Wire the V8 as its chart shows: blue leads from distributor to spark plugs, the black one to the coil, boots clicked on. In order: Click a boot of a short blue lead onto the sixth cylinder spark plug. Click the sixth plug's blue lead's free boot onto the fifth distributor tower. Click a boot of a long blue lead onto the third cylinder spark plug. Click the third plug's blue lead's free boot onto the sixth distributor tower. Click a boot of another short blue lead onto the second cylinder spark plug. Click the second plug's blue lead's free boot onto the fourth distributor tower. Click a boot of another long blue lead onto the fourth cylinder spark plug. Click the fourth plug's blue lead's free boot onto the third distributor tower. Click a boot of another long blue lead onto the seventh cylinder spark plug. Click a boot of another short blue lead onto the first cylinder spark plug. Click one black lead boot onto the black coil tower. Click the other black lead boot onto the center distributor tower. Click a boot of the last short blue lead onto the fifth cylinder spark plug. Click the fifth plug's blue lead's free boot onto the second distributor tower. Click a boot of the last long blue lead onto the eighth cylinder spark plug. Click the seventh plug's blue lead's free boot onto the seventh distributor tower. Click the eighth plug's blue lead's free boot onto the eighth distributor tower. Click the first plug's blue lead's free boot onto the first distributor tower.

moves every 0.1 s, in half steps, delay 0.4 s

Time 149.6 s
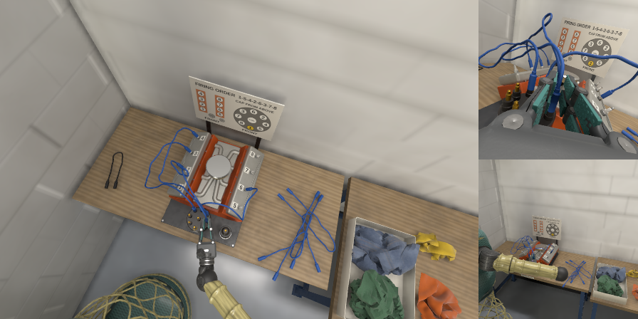C566 R477771292493498600600500507016e552715154

R500500500
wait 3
R500500500500500500510
R500500500500500500508
hold
hold
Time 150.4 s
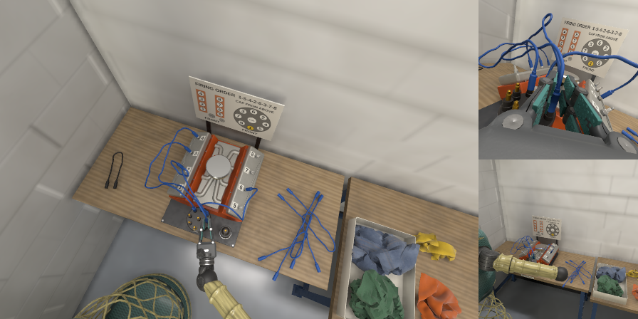C566 R477771292493497600600500507016e552716155

R498498494
R502494468
R505490439
R506490421
R506494418497498497500
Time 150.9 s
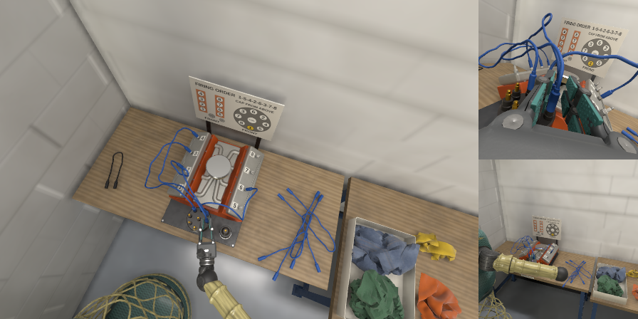C566 R477771292493497600600500507024e552715154

R512502429489492486500
R519508441480488475500
R532518456471486467500
R543528470465484464500
R553534480465478464500
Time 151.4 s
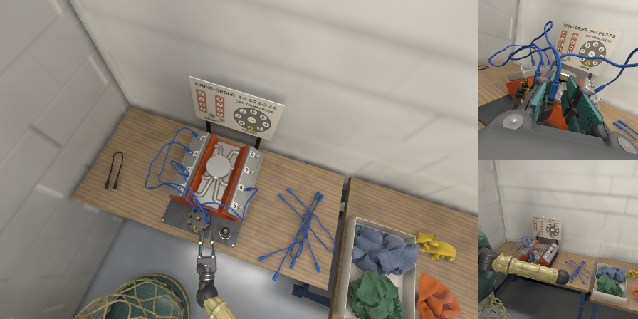C566 R479769276493499600600499507024e553712140

R558538486467472465500
R562538491469468471500
R565538494471466474500
R566538496473464476500
R567538497475464479500
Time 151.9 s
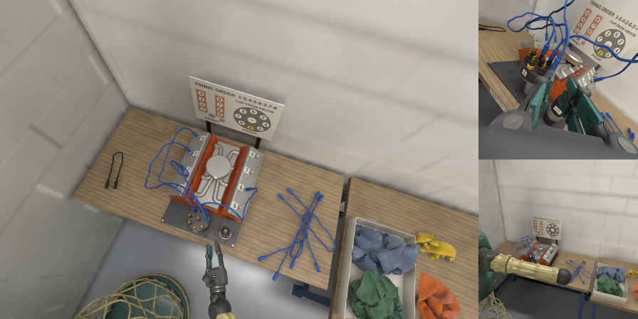C566 R490776264481531593592473528024e555692124

R570538500478462479500
R571538502479462481500
R576536508482460481500
R581536514484458480500
R589536521486458480500
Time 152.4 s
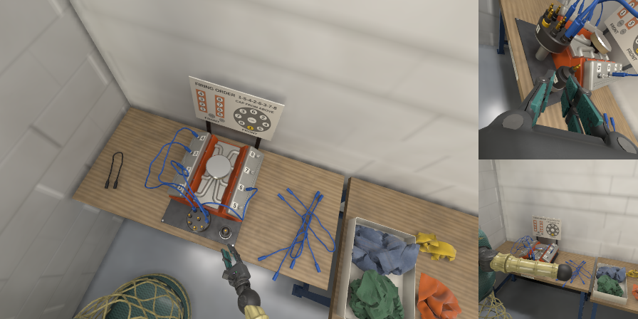C566 R507786262464557573570465562024e555687123

R595532529492458481500
R592522534496462483500
R583508539500468484500e500510567
R571486540505472483500e499504552
R556470534506476485500e499494537
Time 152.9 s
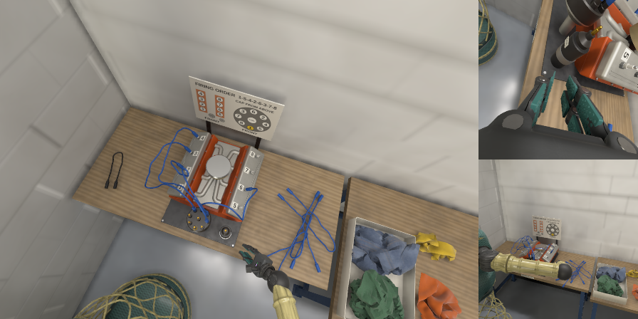C566 R529796265451573547534466588024e557691137

R534456524503484487500e501482520
R514456511500490490500
R505472503
hold
hold
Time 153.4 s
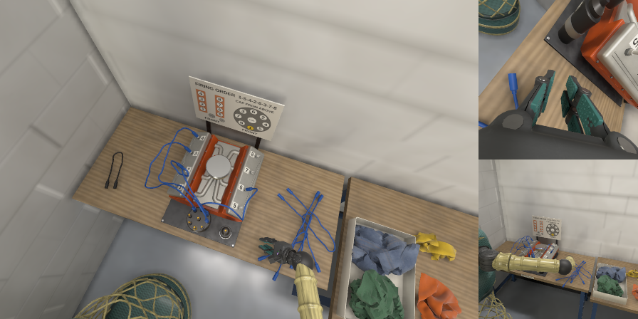C566 R548795273450579536506461592024e557692148

R498500501
B501500499
B504500490
B509500475
R503500497 B515499459
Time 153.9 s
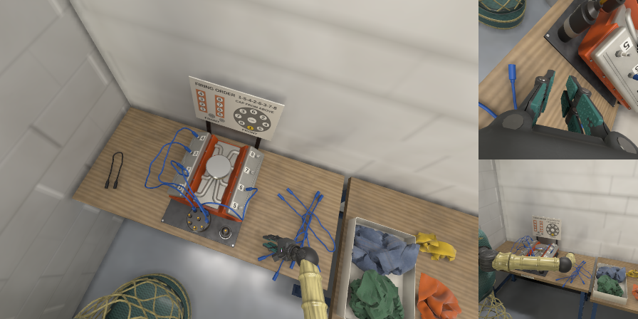C566 R550790274451581534500462592024e557689149

R505502496 B521499445
R503502495 B525499437
B527498432
B526498431
B524498436
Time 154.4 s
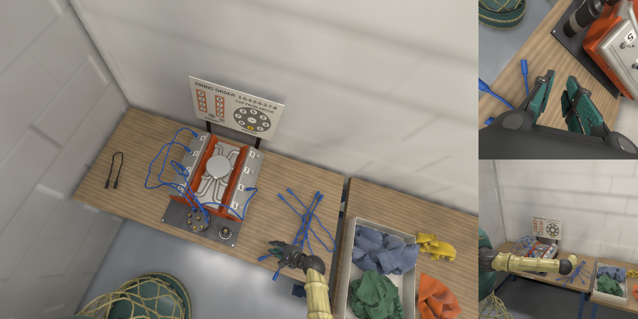C566 R563789261455581538508462592024e558689133

B521499446
B517499458
R497498505 B511500473
R497498505 B505500490
R495496507 B504500507
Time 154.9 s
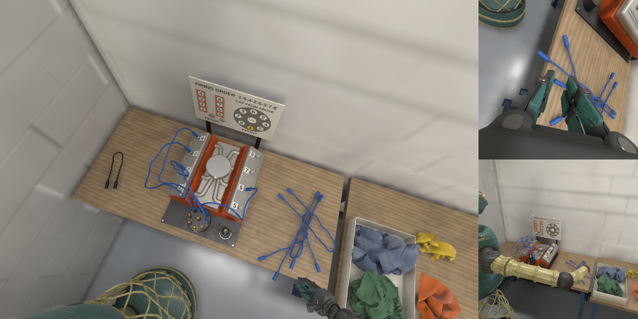C566 R589790225464581547529461588024e556689104

B509500522
R501502507 B514500536
R503504507 B519501549
R499502506 B524501560
R497498505 B527501567
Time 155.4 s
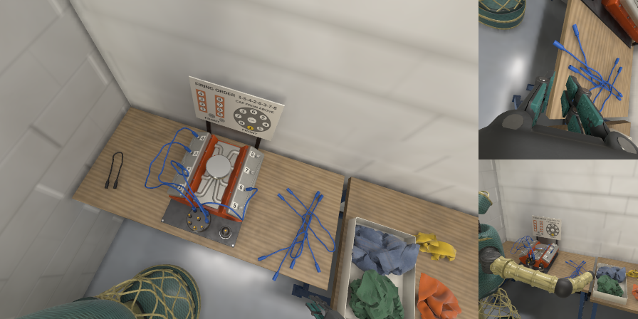C566 R596789213468580550535461585024e555689095

B528502571
B529502574
R497498503499498498500 B529502571
B527502565
R499498498500500500500 B524501558
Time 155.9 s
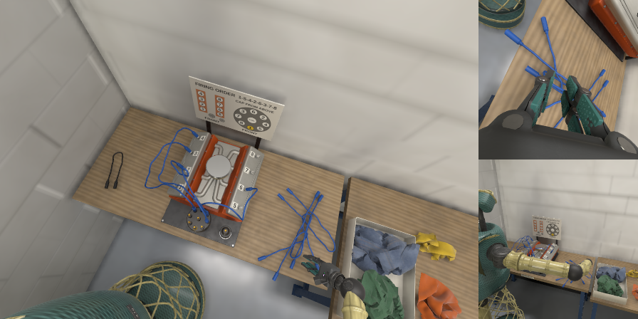C566 R593790266458581542516461591024e581689148

B519501547
R499496496 B514501536
B509500521
R499496496
R502496493
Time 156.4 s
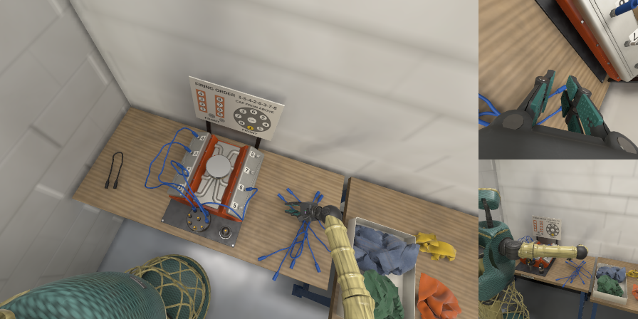C566 R577790322449581529493462592024e593689202

hold
hold
hold
R504476499501496494500
R516452497500490490500
